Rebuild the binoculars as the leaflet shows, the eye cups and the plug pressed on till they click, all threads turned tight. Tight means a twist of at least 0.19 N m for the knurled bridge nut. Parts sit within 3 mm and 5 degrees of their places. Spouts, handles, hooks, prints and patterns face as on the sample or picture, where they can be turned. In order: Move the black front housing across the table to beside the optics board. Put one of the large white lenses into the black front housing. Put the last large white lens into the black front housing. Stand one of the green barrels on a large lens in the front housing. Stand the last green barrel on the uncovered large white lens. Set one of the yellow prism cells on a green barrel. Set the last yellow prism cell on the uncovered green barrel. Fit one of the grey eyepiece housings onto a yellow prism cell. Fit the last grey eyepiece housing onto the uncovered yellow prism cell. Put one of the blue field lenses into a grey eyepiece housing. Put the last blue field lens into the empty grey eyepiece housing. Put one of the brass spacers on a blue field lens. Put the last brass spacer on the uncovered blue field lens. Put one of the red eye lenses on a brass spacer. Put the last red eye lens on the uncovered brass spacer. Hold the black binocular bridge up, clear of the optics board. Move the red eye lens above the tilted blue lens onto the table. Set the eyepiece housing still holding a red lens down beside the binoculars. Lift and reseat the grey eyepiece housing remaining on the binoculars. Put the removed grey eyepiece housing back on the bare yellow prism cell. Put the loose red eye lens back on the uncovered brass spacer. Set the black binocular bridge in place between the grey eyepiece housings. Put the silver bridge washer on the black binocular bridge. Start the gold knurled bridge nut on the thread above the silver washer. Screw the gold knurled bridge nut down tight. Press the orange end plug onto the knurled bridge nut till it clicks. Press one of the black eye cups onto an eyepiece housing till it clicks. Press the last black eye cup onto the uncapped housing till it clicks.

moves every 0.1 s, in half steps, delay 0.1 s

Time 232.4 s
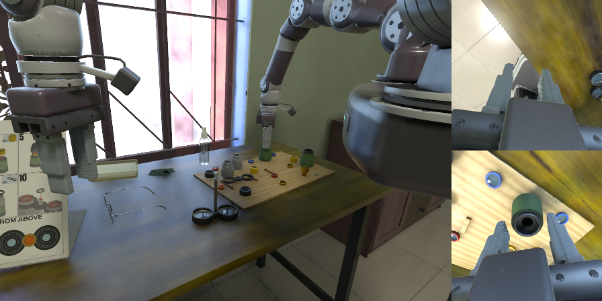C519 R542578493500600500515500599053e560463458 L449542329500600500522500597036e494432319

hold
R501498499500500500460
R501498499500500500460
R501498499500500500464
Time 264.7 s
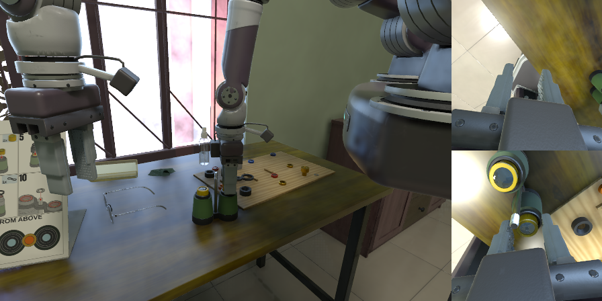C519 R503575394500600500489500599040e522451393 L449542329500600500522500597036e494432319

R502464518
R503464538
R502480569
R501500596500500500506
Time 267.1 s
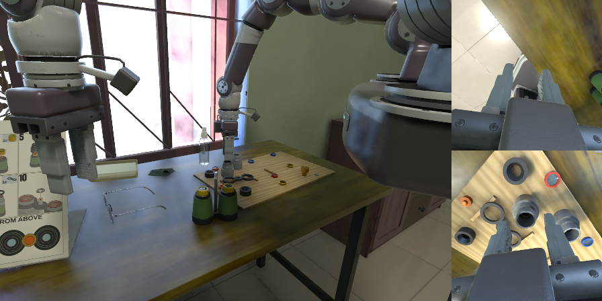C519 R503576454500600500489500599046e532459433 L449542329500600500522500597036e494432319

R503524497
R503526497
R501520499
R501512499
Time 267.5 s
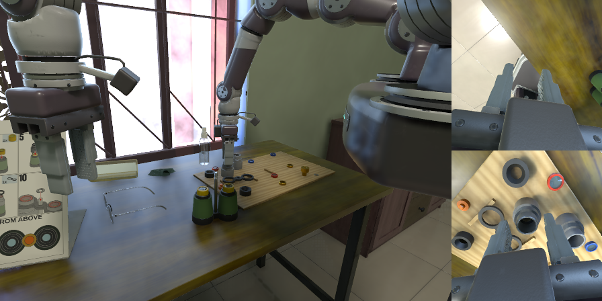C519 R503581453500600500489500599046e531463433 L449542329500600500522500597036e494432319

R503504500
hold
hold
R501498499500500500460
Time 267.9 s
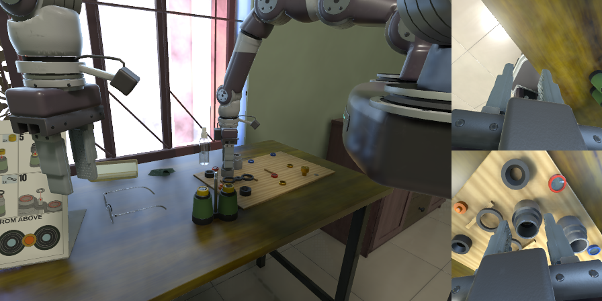C519 R503583453500600500489500599046e531465434 L449542329500600500522500597036e494432319

R501498499500500500460
R501498499500500500460
R503498500500500500490
R503496500501500501490
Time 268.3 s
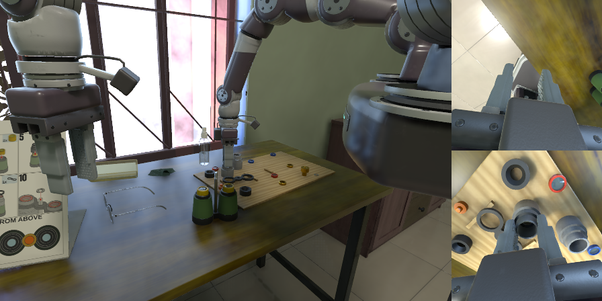C519 R503583453500600500489500599029e531465433 L449542329500600500522500597036e494432319

R501486499501500501490
R498474493
R495456476
R491444451
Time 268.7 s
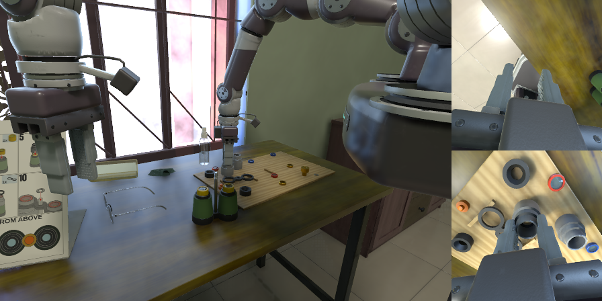C519 R503580453500600501489499599028e531462433 L449542329500600500522500597036e494432319

R484440428
R481442412
R479444405
R477446403
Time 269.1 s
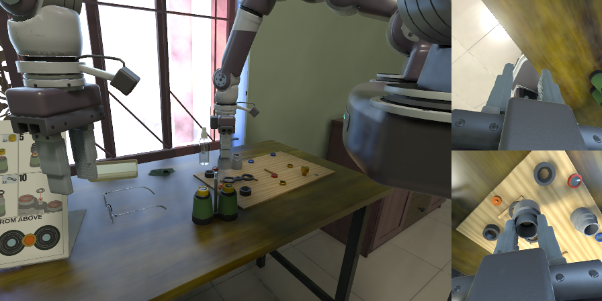C519 R499569440499600501489499599028e530451423 L449542329500600500522500597036e494432319

R479448405
R479446405
R477446403
R477448403
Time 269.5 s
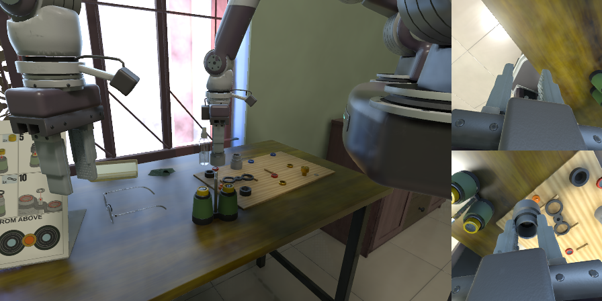C519 R495558420499600501489499599028e530441408 L449542329500600500522500597036e494432319

R479456402
R477468400
R479500413
R483530430
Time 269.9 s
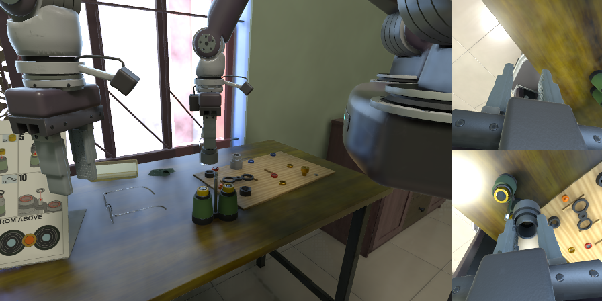C519 R490549399500600501489499599028e530435395 L449542329500600500522500597036e494432319

R491552459
R496556483
R501544499
R504528501
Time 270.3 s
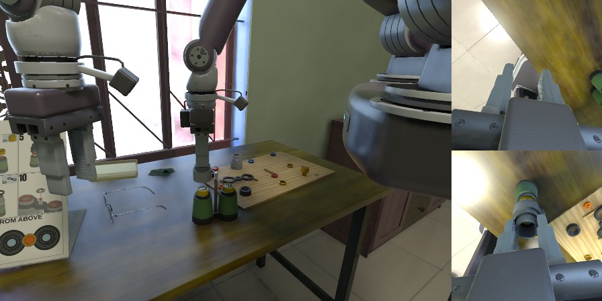C519 R487558389500600500489500599028e526443389 L449542328500600500522500597036e494432319

R503512500
hold
hold
hold
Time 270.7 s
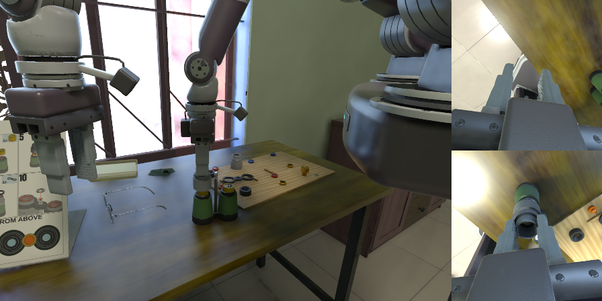C519 R487562389500600500489500599028e524445389 L449542328500600500522500597036e494432319

hold
hold
R503498503
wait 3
R504508501
R504516501
R504520501
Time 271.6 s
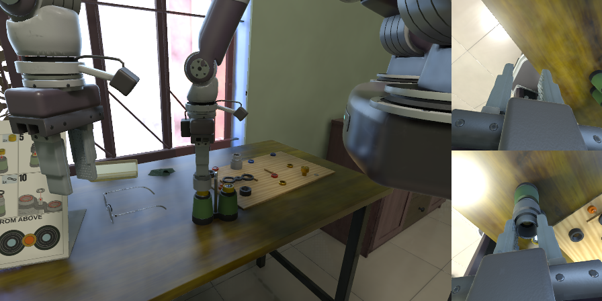C519 R487562390500600500489500599028e524446389 L449542329500600500522500597036e494432319

R503520500
R503516500
R503512500500500500513
R501506501
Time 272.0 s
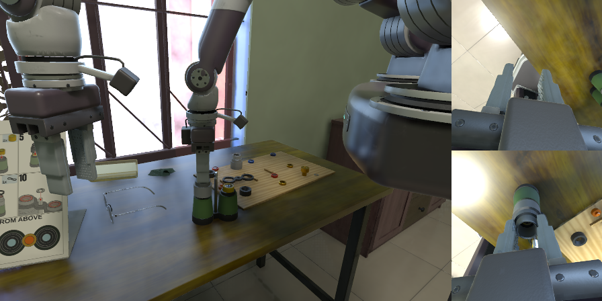C519 R487567390500600500489500599028e523449389 L449542329500600500522500597036e494432319

hold
hold
R504496501
R504486501
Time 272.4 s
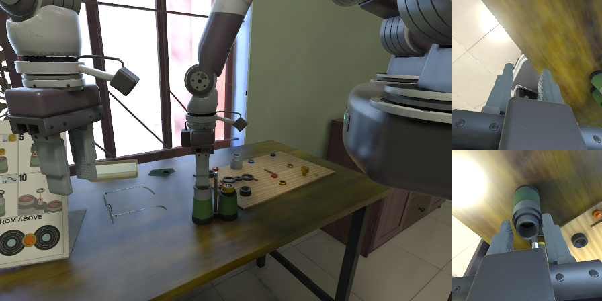C519 R487568390500600500489500599041e522450389 L449542329500600500522500597036e494432319

R503472506
R510456525
R518450552
R526466581
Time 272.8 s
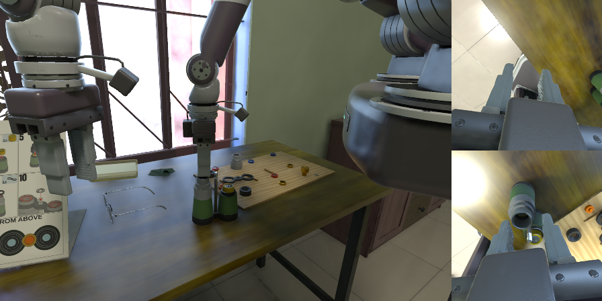C519 R488561393500600500489500599041e524446391 L449542328500600500522500597036e494432319

R533490601500500500504
R536512609
R533520609
R534524610
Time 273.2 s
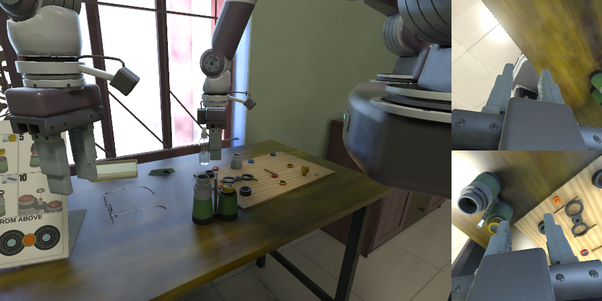C519 R495560413500600500489500599045e528442403 L449542329500600500522500597036e494432319

R533526609
R534528608
R534526608
R536526609
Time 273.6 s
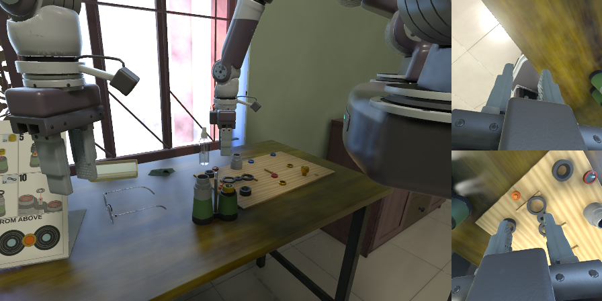C519 R501566436500600500489500599045e531447419 L449542329500600500522500597036e494432319

R534526610
R531526608
R531524602
R526522587
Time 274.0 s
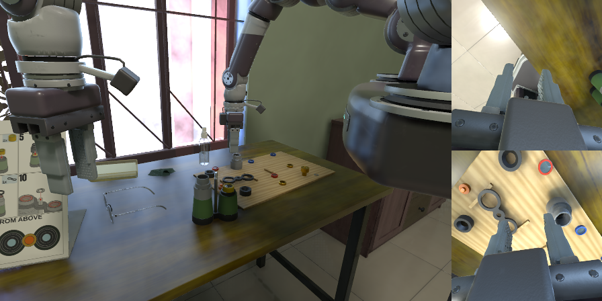C519 R507571458500600500489500599045e536454434 L449542329500600500522500597036e494432319

R523518570
R516518542
R508516521
R503510506
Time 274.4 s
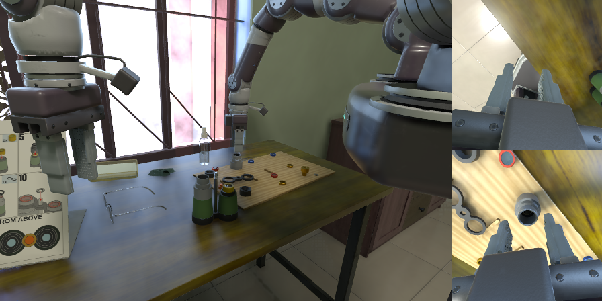C519 R512575471500600500489500599045e540460442 L449542329500600500522500597036e494432319

R500502500500500500500
hold
hold
hold
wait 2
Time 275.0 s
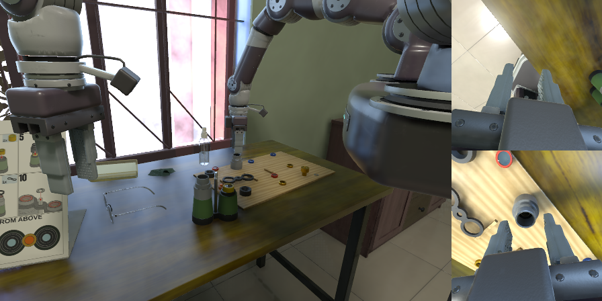C519 R511576471500600500489500599045e540462443 L449542329500600500522500597036e494432319

R500498497
hold
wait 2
R503506497
R503516497
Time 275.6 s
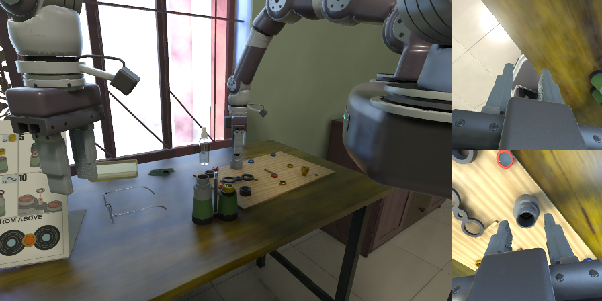C519 R511576471500600500489500599045e540462443 L449542329500600500522500597036e494432319

R503524497
R503526497
R501520499
R501514499
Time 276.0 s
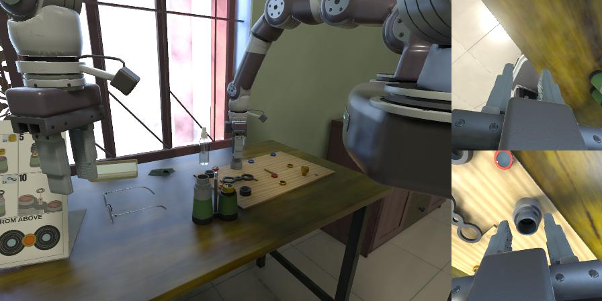C519 R511582471500600500489500599045e540466443 L449542329500600500522500597036e494432319

hold
hold
R501498499500500500460
R503498500500500500460
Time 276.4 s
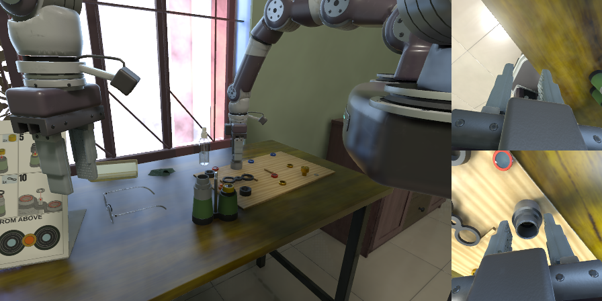C519 R511583471500600500489500599045e539468444 L449542329500600500522500597036e494432319

R503498500500500500463
hold
R501496499
R500486497
R501474493
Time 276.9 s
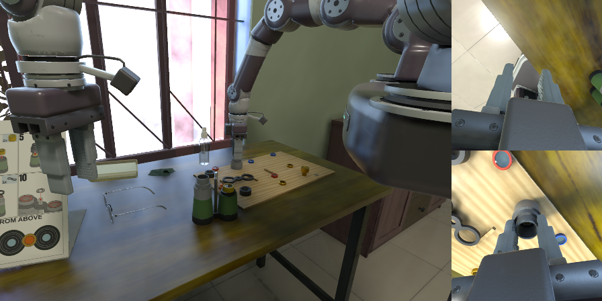C519 R512583471500600500489500599029e539468444 L449542329500600500522500597036e494432319

R499462475
R496456451
R494456424
R492462406500500500500
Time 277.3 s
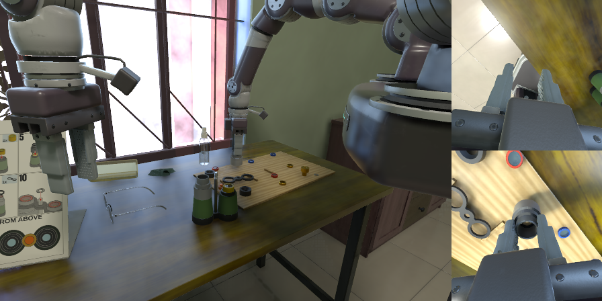C519 R511576466500600500489500599029e539460440 L449542329500600500522500597036e494432319

R491468397
R491468394
R491468394
R491470394
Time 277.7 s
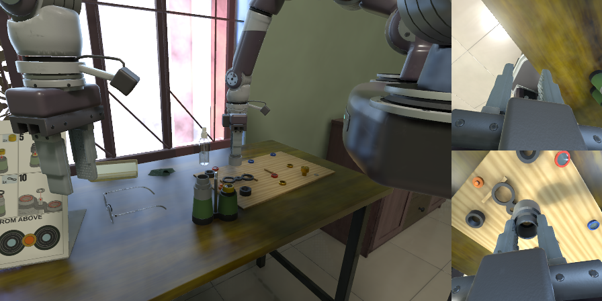C519 R509569446500600501489499599029e535449428 L449542329500600500522500597036e494432319

R490470396
R490470396
R490470396
R490470396
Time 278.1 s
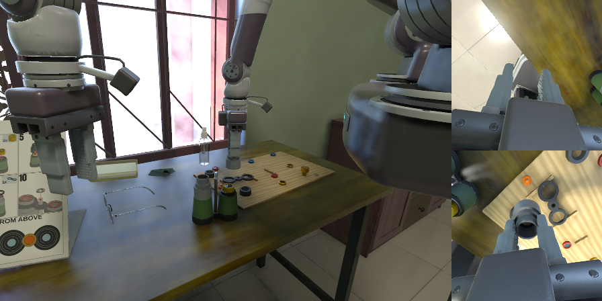C519 R507563424500600501489499599029e532442414 L449542329500600500522500597036e494432319

R491478400
R493488404
R494500418
R496508436
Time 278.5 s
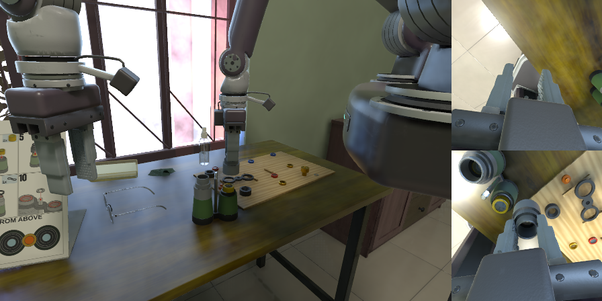C519 R504559403500600501489499599029e531437399 L449542329500600500522500597036e494432319

R498514463
R498516485
R500510497
hold
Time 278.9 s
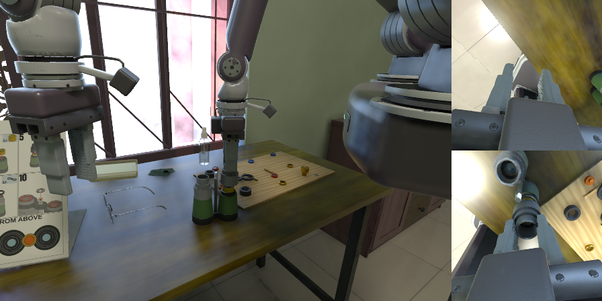C519 R503562394500600500489500599029e529440393 L449542328500600500522500597036e494432319

hold
R503498500
R503500500
R501508501
R499516501
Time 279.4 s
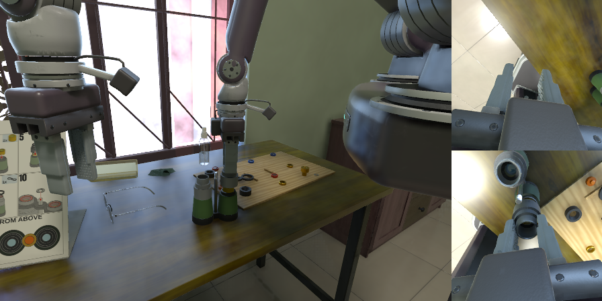C519 R503562394500600500489500599029e529440393 L449542329500600500522500597036e494432319

R500522500
R501522501
R503518500
R503512500500500500513
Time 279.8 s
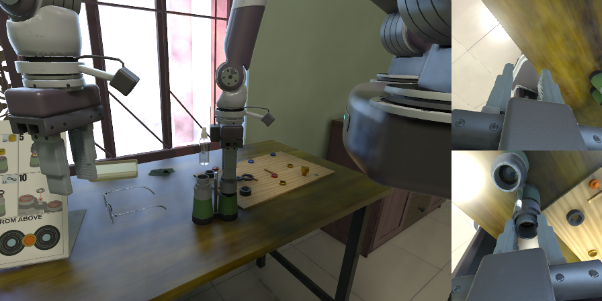C519 R503566394500600500489500599029e527444393 L449542329500600500522500597036e494432319

R503506500
hold
hold
R501496501
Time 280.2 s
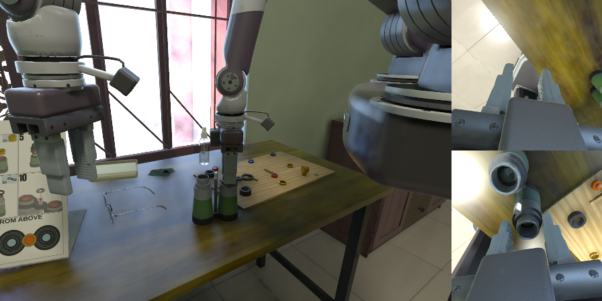C519 R503568394500600500489500599042e526445393 L449542329500600500522500597036e494432319

R501486501
R503474506
R508464524
R515464549
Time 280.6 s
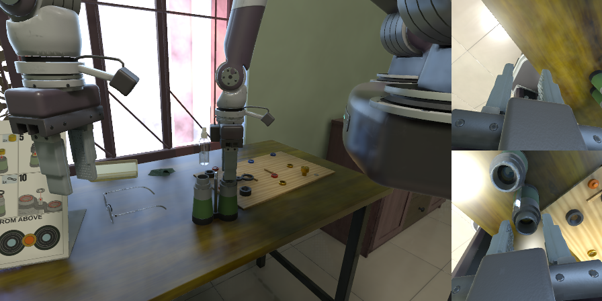C519 R503565395500600500489500599042e527443393 L449542329500600500522500597036e494432319

R522478577
R528496599
R531512608
R532524610
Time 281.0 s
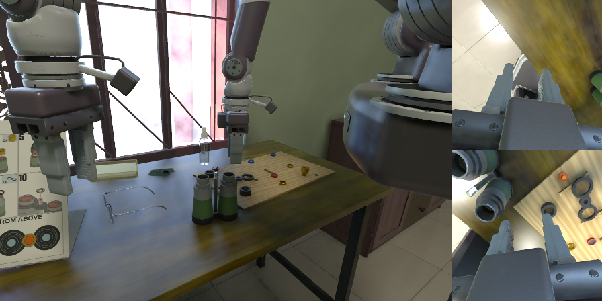C519 R507562412500600499489501599042e531439404 L449542329500600500522500597036e494432319

R531530608
R529534608
R530534606
R530534606
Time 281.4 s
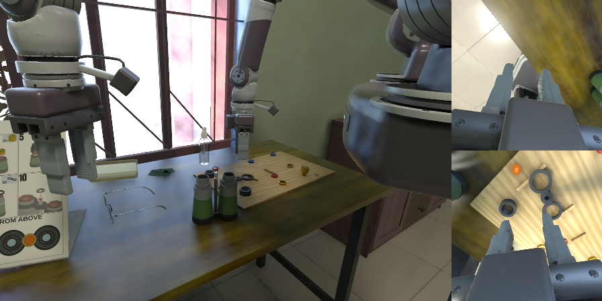C519 R513568434500600499489501599042e534445421 L449542329500600500522500597036e494432319

R530534606
R529536608
R527536606
R529534605
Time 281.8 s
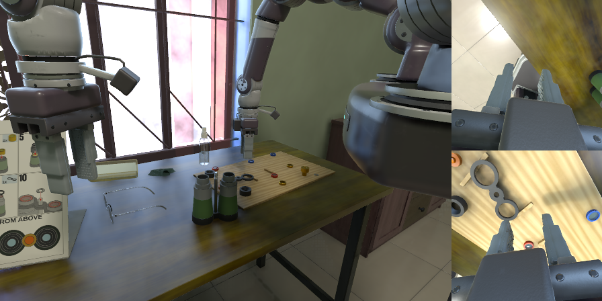C519 R519576456500600499489501599042e540453436 L449542329500600500522500597036e494432319

R530534603
R527532598
R522528585
R518524569
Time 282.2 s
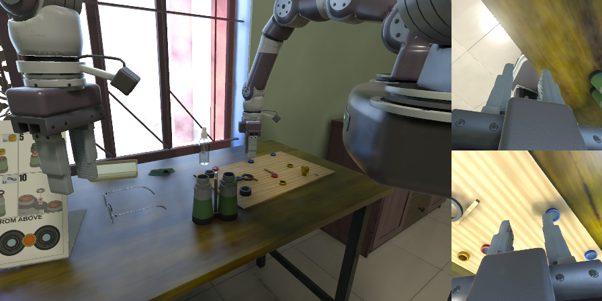C519 R525583477500600499489501599042e546464448 L449542329500600500522500597036e494432319

R512522541
R505518518
R503510506
R501502501501500501500
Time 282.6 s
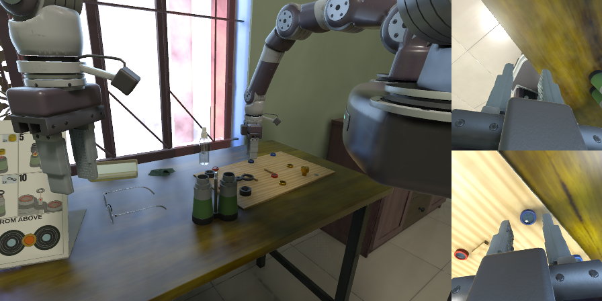C519 R527587485500600500489500599042e550472453 L449542329500600500522500597036e494432319

hold
hold
R499508499
R499520499
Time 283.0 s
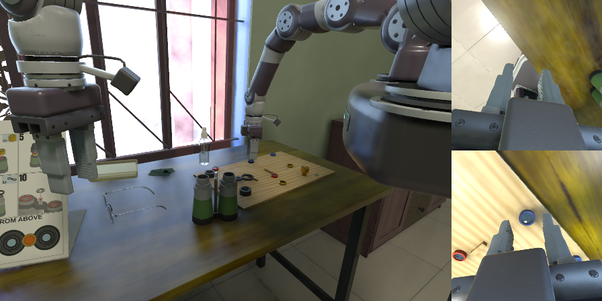C519 R527587485500600500489500599042e550473453 L449542329500600500522500597036e494432319

R501522499
R500514500
R501508499
hold
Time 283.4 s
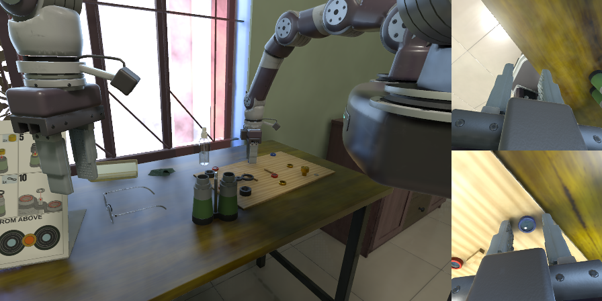C519 R526592485500600500489500599042e549477453 L449542329500600500522500597036e494432319

hold
R501496499500500500460
R501496499500500500460
R501498499500500500460
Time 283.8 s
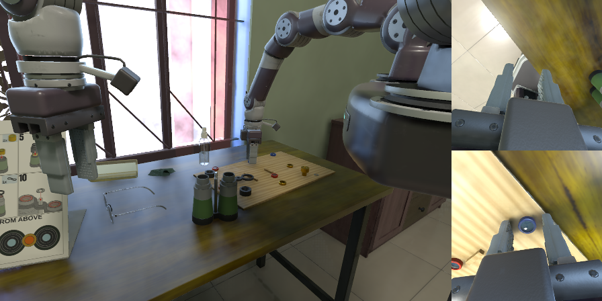C519 R526592485500600500489500599027e549477453 L449542329500600500522500597036e494432319

R501498499500500500490
R501496499500500500490
R501486499500500500490
R498474493
R490460472
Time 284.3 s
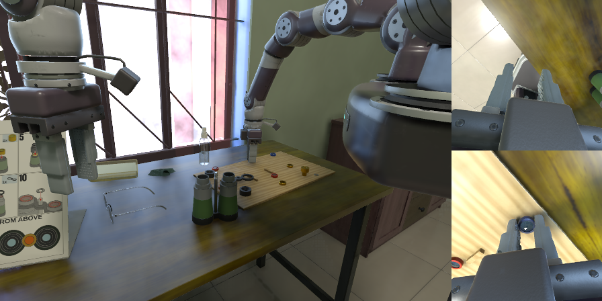C519 R526591485500600500489500599022e550476453 L449542329500600500522500597036e494432319

R481454447
R471454425500500500500
R463460407
R462466400
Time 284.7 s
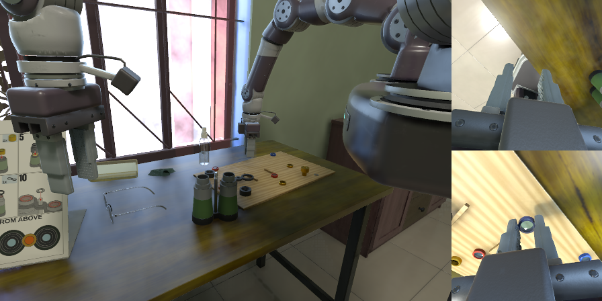C519 R523583476500600501489499599022e546465448 L449542329500600500522500597036e494432319

R460468398
R460466398
R462466400
R462466400e463464436 Le499504501
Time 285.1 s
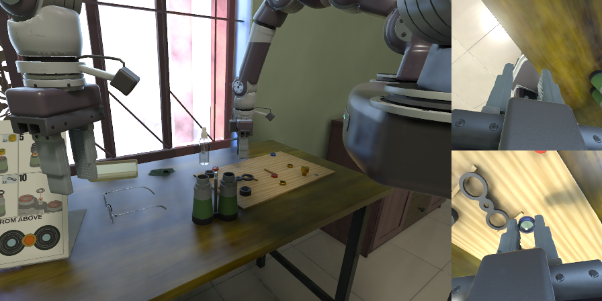C519 R514576455500600501489499599022e538456435 L449542329500600500522500597036e494432319

R462468400
R460468398
R460468398
R460466398
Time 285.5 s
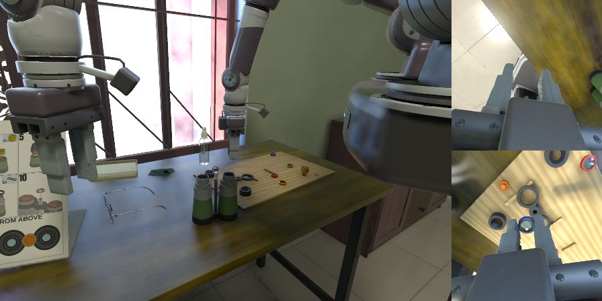C519 R506569435500600501489499599022e532448421 L449542329500600500522500597036e494432319

R460466398
R460466398
R459468400
R462474403
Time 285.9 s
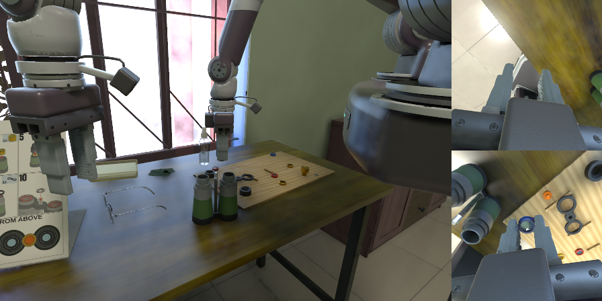C519 R497562414500600501489499599022e528443406 L449542329500600500522500597036e494432319

R463484404
R468496419500500500500
R476506437
R486512462
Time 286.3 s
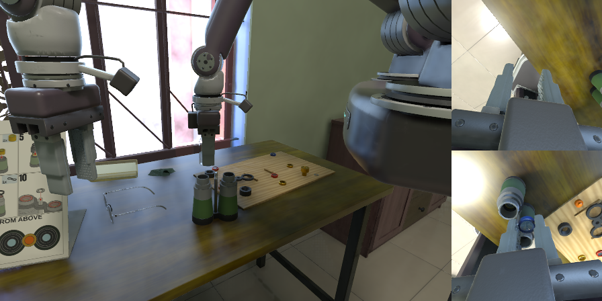C519 R489559395500600501489499599022e526443392 L449542328500600500522500597036e494432319

R494516483
R500510497
hold
hold
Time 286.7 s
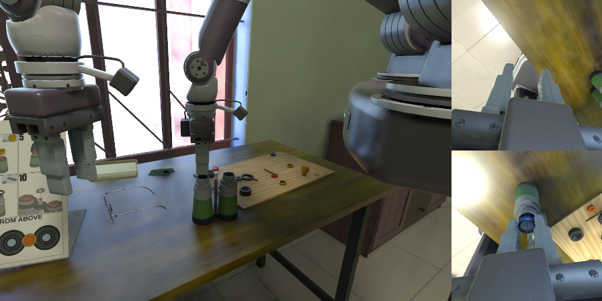C519 R487562389500600500489500599022e525446389 L449542329500600500522500597036e494432319

hold
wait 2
R503500503
hold
R503498503
